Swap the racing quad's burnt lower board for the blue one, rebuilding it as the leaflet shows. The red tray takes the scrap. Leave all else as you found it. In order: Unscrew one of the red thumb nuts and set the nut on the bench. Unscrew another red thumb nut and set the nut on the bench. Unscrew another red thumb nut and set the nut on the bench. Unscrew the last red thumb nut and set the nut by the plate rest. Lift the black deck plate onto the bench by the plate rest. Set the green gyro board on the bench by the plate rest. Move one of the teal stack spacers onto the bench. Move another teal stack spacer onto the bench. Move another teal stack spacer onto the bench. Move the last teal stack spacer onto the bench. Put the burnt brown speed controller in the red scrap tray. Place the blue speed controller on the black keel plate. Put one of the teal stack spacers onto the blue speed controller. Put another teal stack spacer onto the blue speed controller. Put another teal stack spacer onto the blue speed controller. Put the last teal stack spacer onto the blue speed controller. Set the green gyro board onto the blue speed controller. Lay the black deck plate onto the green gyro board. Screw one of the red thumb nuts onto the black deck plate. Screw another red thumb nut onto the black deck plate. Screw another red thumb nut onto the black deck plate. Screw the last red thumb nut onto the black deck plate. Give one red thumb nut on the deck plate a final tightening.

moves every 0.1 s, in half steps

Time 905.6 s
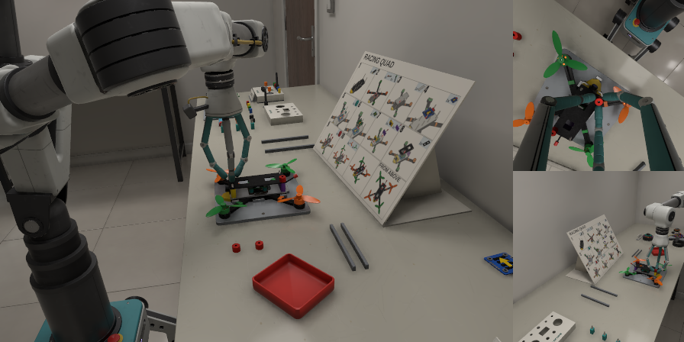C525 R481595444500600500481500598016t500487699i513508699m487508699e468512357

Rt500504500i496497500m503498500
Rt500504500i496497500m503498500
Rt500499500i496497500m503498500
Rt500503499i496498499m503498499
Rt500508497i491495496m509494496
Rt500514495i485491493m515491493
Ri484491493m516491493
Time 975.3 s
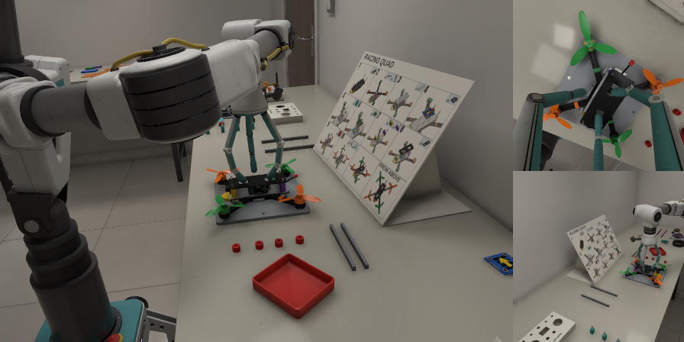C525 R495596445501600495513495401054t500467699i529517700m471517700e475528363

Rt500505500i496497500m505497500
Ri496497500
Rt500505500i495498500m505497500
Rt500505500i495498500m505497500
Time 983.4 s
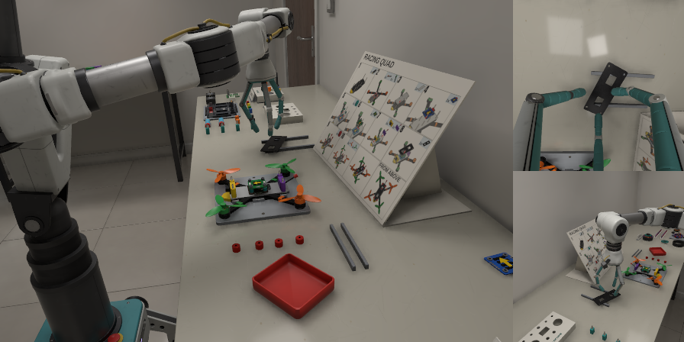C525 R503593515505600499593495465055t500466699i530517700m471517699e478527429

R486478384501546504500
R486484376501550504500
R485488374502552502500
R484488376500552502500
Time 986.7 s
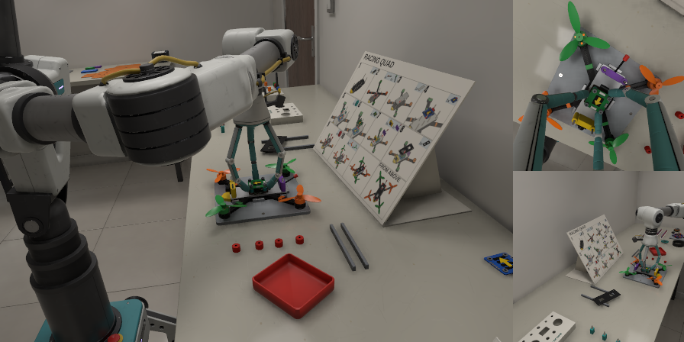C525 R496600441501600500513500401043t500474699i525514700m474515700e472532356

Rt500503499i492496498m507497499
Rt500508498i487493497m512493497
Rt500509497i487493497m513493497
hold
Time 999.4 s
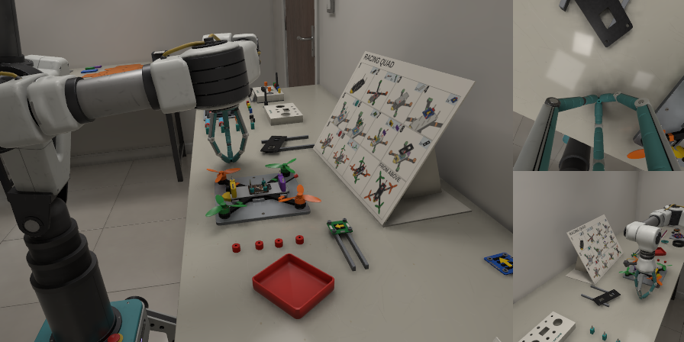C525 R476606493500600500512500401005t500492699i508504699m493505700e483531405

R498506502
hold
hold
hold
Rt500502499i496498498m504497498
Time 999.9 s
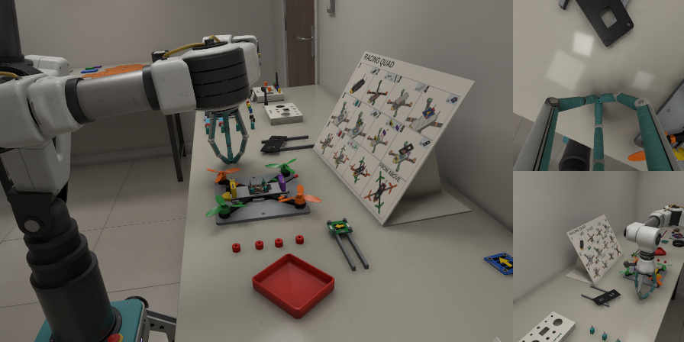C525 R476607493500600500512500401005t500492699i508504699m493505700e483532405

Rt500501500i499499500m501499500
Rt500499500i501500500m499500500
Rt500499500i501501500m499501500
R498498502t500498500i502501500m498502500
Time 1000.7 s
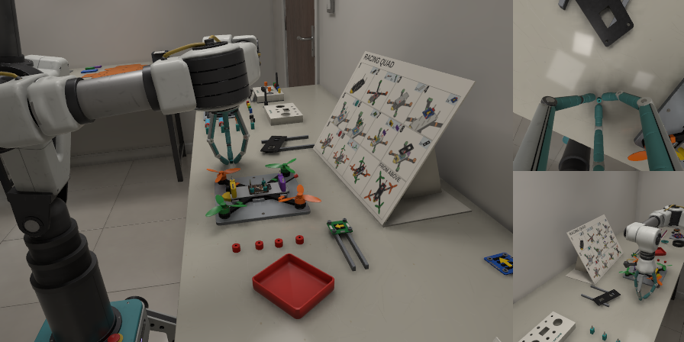C525 R476607493500600500512500401016t500486699i512507700m488508700e483532405

hold
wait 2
R498472502500504500500
R498446498500512500500
R504422482500526500500
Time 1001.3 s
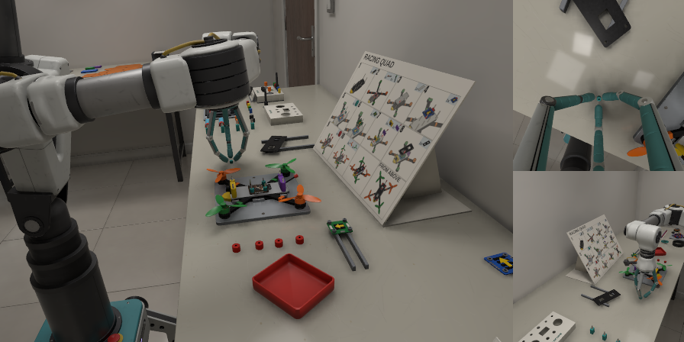C525 R476603493500600500510500400017t500485699i513507700m487508700e483530405

R509418459500540500500
R518434426500548500500
R525456403500552500500e490474404
R529474388500554500500
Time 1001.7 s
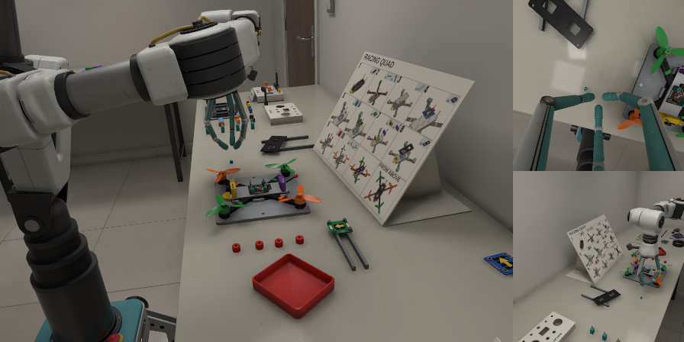C525 R479592483501600501484501401017t500485699i513507700m487508700e482524394

R531484384500554502500
R532486382500554502500
R532488382498554502500
R531486384498554500500
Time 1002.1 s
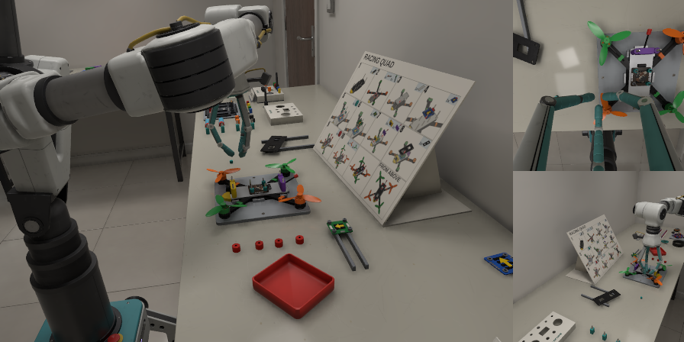C525 R485589463500600501454501411017t500485699i513507700m487508700e478523374

R530488384498554500500
R531496388498554500500e457504398
R527508397500550500500e456510409
R520526427500538500500e469514438
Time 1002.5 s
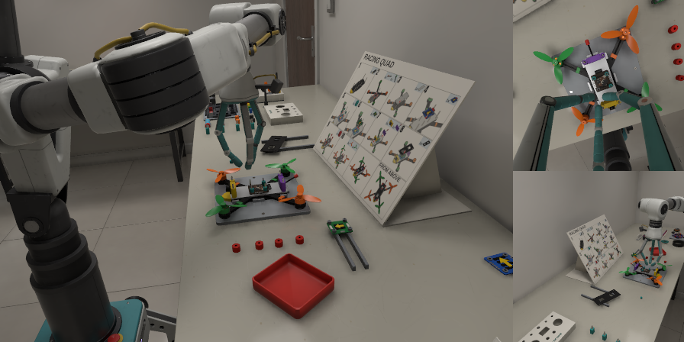C525 R491589443500600501428501430017t500485699i513507700m487508700e471523356

R509538457498526500500
R503534484
hold
R500504502500502500500
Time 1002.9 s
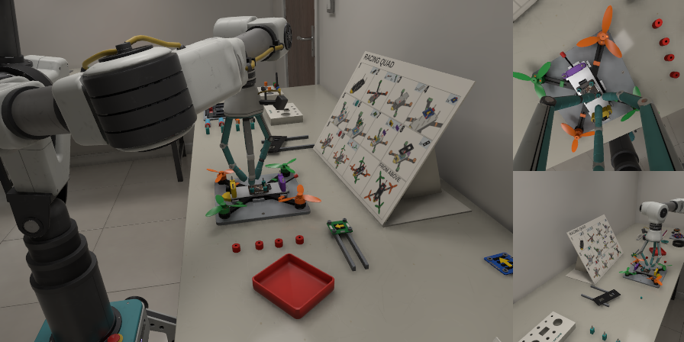C525 R492594437500600500421500439017t500485699i513507700m487508700e469525352

hold
R498498502
hold
R498506502
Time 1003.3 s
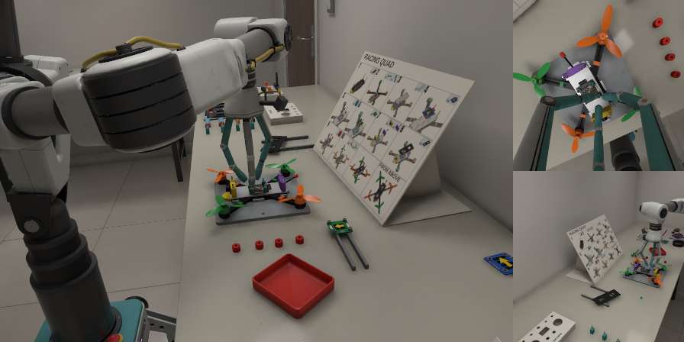C525 R492595437500600500421500439017t500485699i513507700m487508700e469526352

R498518502
R498528502
R498532502
R498524502
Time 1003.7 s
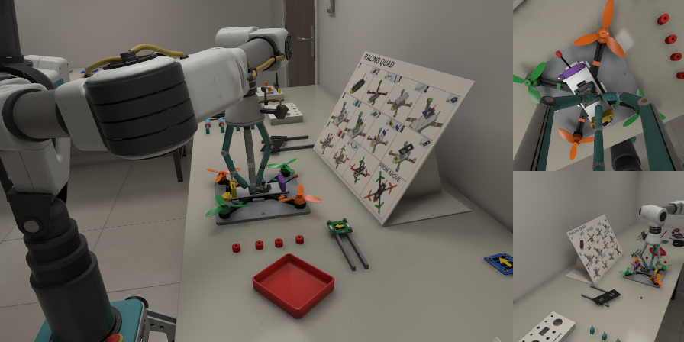C525 R492599437500600500421500439017t500485699i513507700m487508700e469528352

R498514502
hold
hold
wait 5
Rt500504500i496498500m505497500
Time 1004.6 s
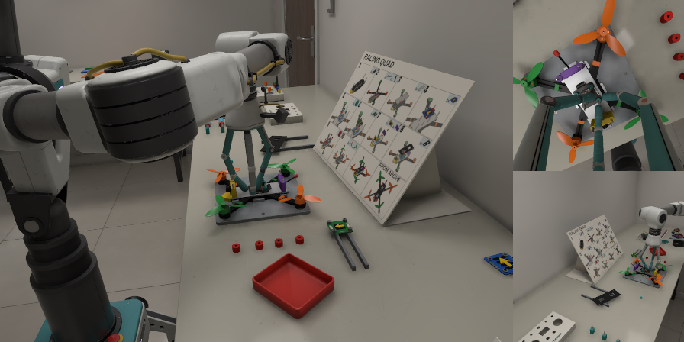C525 R492601437500600500421500439017t500485699i513507700m487508700e469529351

hold
Rt500504500i496498500m505497500
Rt500504500i496497500m505497500
Rt500505500i495497500m501499500
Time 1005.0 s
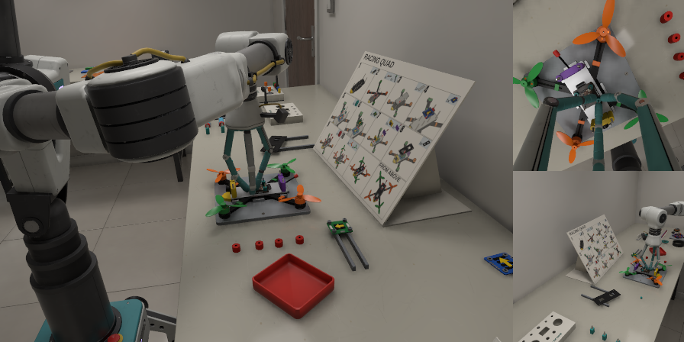C525 R492601437500600500421500439007t500490699i509505700m492505700e469529351

Rt500502499i497498498m504497498
Rt500505498i492495496m509494496
Rt500504498i493496497
Rt500503499i496498498m507496497
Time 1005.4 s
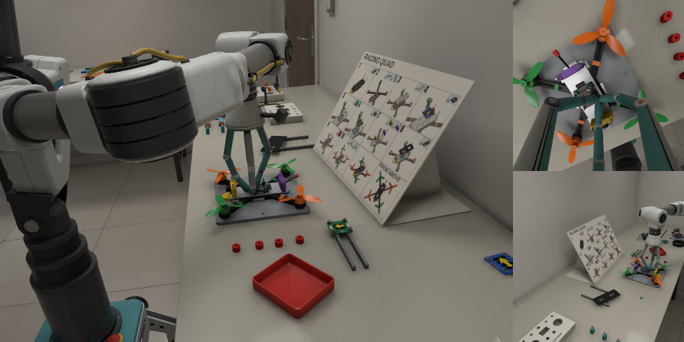C525 R492601437500600500421500439005t500491699i507504699m492505700e469529351

hold
hold
hold
R500484502
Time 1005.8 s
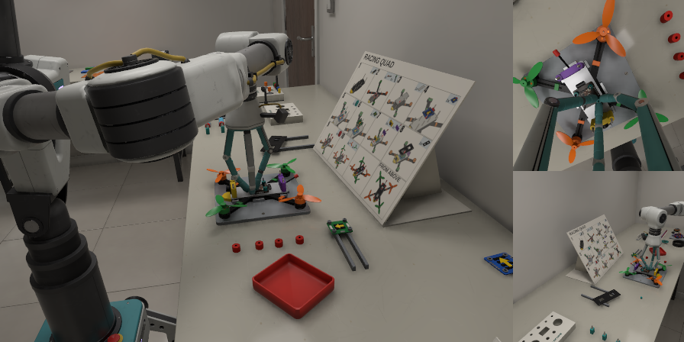C525 R492601437500600500421500439005t500491699i508505699m493505700e469529351

R500470502
R500454502
R496448507i495498499m506495498
R493444531m506495497
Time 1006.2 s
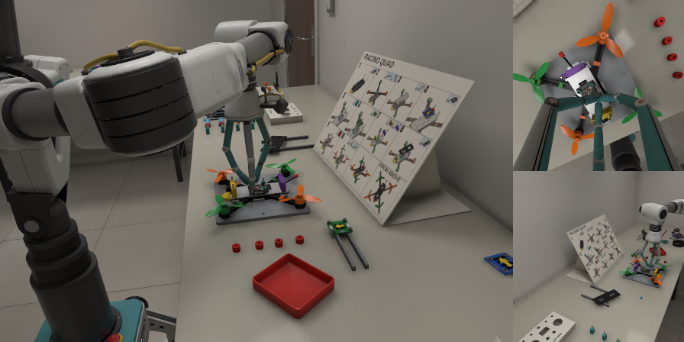C525 R492595437500600500421500439005t500491699i508504699m493504700e469526352

R491446559t500504498m507496497
R488464594i494497498e536476579
R485486615e540478597
R482502627e542488609
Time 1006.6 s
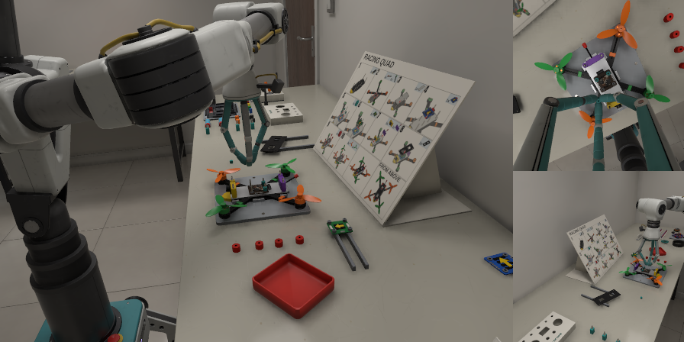C525 R491588450500600500421500439004t500491698i508504699m493504699e474522364

R482508631
R484510632m507495497
R484512632i493497497
R484512632
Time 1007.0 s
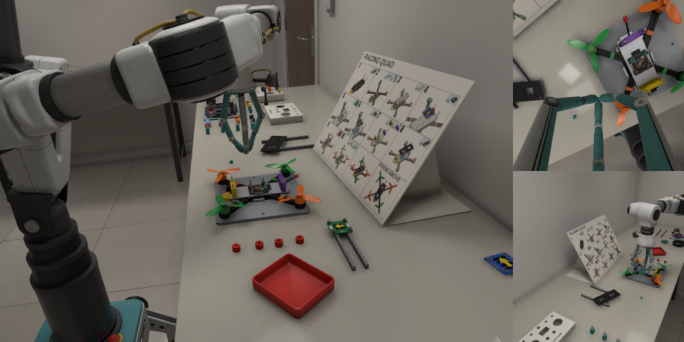C525 R489590472500600500421500439004t500491698i508504699m493504699e480521385

R482518627m508496497
R486536610t500505499
R488558585
R493568552
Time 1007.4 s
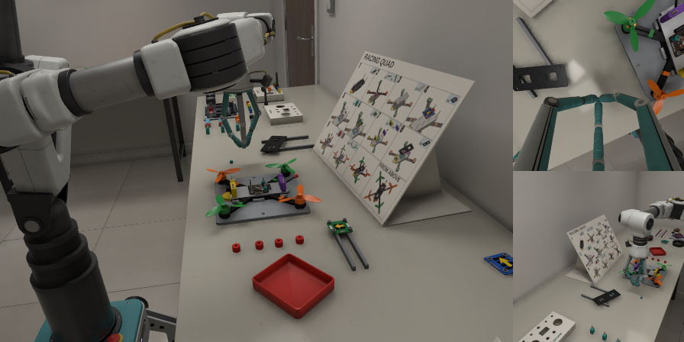C525 R486596492500600499421499439004t500491699i507504699m493504699e482524403

R495564523
R496548507
R498534500
hold
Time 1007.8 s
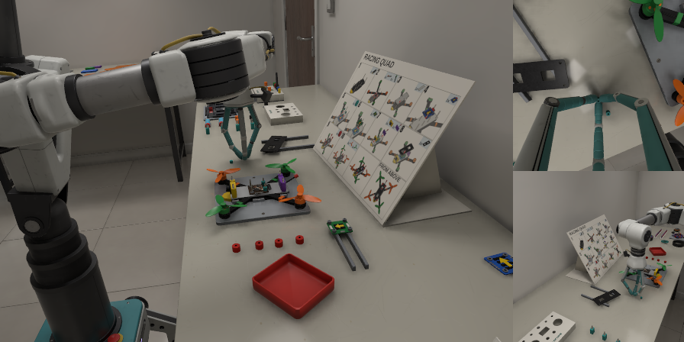C525 R486606495500600500421500439004t500491699i507504699m493504699e483529406

hold
hold
hold
Rt500502499i497499499m504498498
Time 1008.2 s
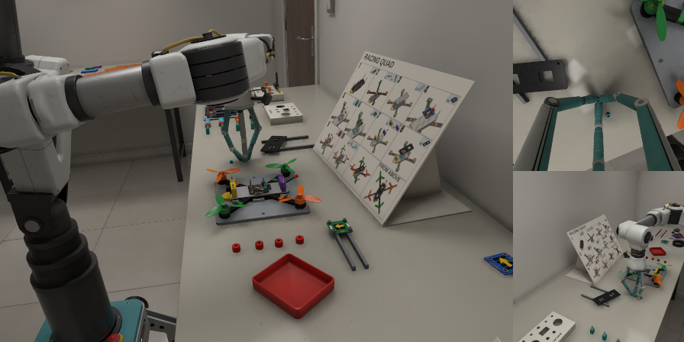C525 R486607495500600500421500439004t500491699i508504699m493504699e483529406

Rt500499500i500500501m500500501
Ri501500500m499500500
Rt500498500i501501500m499501500
Rt500498500i502501499m498501499
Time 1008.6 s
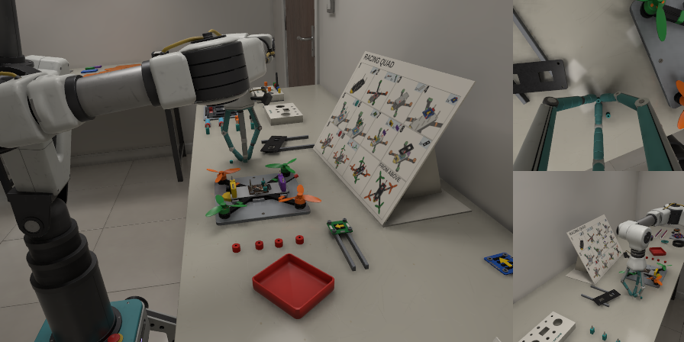C525 R486606495500600500421500439008t500489699i509505699m492505700e483529406

Rt500497500i502502500m498501500
Rt500497500i503502500m496502500
hold
hold
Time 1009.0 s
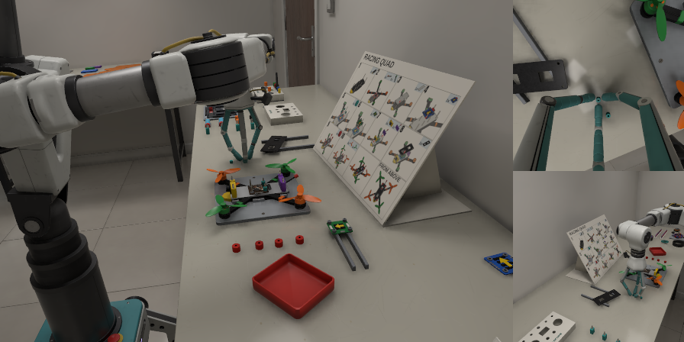C525 R486606495500600500421500439016t500486699i512507699m488507700e483529406

hold
Rt500499501
hold
Ri501500500
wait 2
R498474502500504500500
R498446500500508500500
R504422482500520500500
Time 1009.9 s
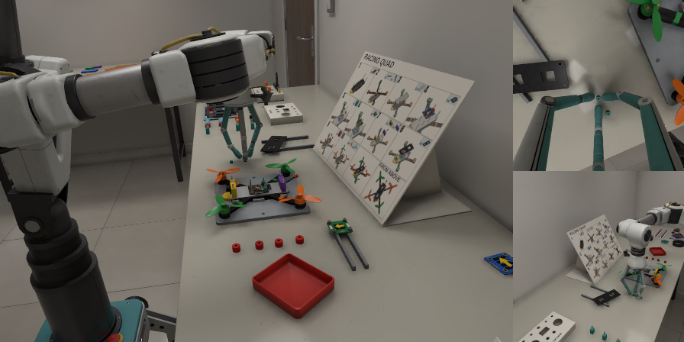C525 R486603495500600500419500441017t500485700i513507699m488507700e482527406

R507418459500532500500e493452458
R516434426500540500500
R521456402500542500500
R525476387500542502500
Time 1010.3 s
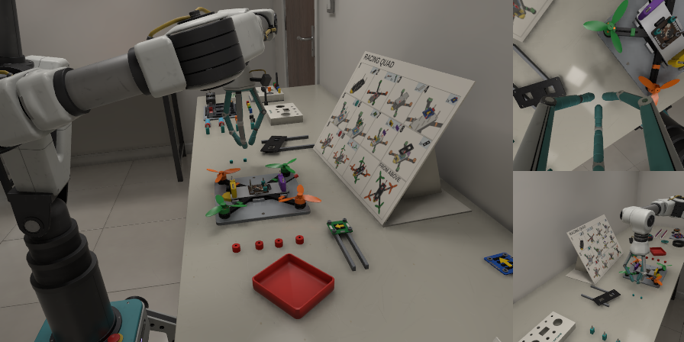C525 R489592484500600501409501458017t500485700i513507699m487507700e481520395

R528484383500542500500
R528486381498544500500
R526486383498544500500
R526486383498544502500
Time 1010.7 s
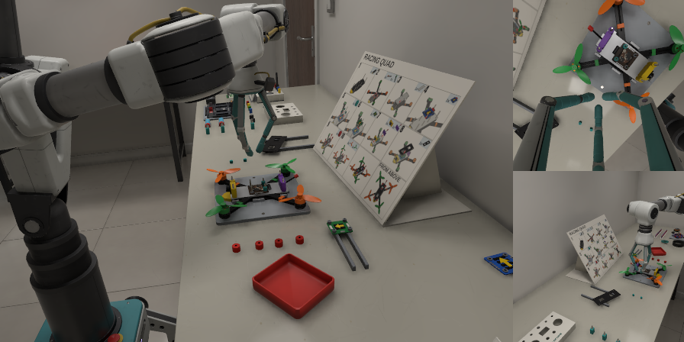C525 R494589464501600501401501483017t500485700i513507699m487507700e478520376

R528488383500542502500
R527496387500542500500
R525508397500538500500e462508414
R516528426498530500500
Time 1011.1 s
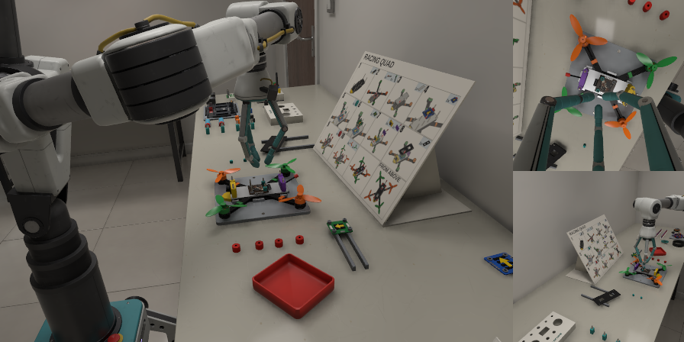C525 R499589444500600501400500508017t500485700i513507699m487507700e472521359

R509540457498520500500
R501534484
hold
R498504502500502500500
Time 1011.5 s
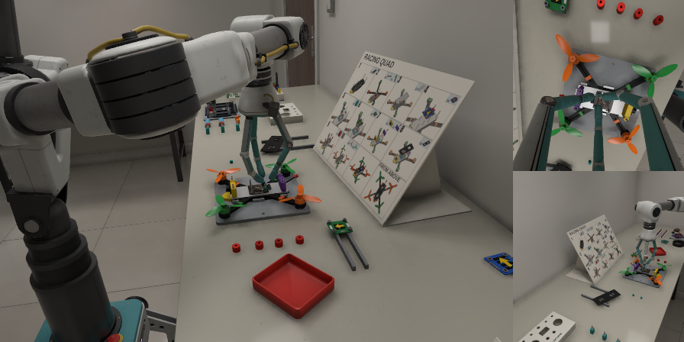C525 R500594438500600500401500517017t500485700i513507699m487507700e470523354

hold
hold
hold
R498510502498500500500
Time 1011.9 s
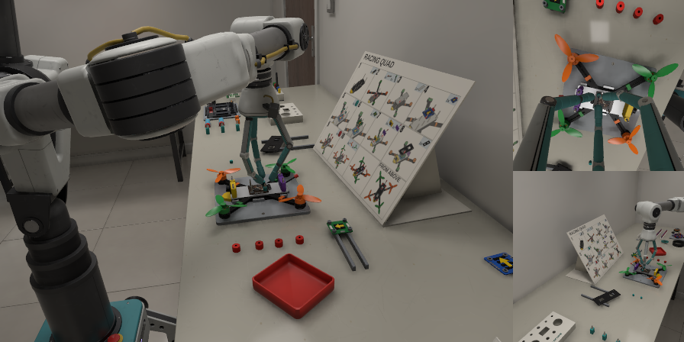C525 R500595438500600501402500517017t500485700i513507699m487507700e470523354

R498524502
R498532502
R498528502
R498516502
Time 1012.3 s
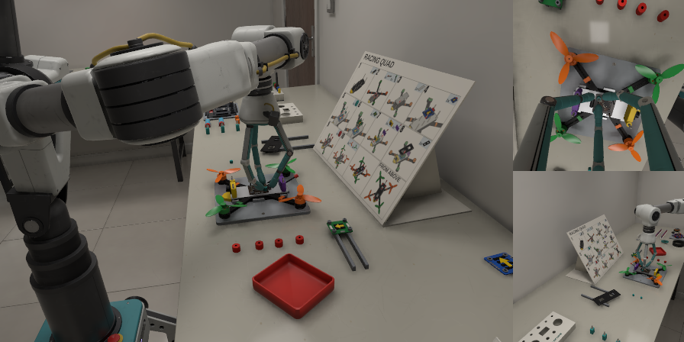C525 R500599438500600500402500517017t500485700i513507699m487507700e470525355

R498508502
hold
hold
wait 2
Rt500506499i496498500m504497500
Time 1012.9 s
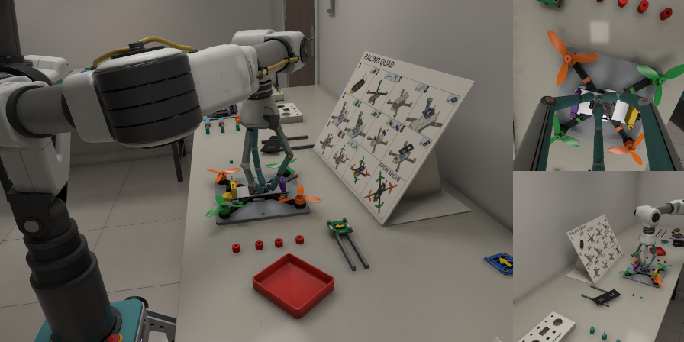C525 R500601438500600500402500517017t500485700i513507699m488507700e470526355

hold
Rt500506500i496498500m505497500
Rt500504500i496498500m505498500
Rt500504500i496498500m505498500
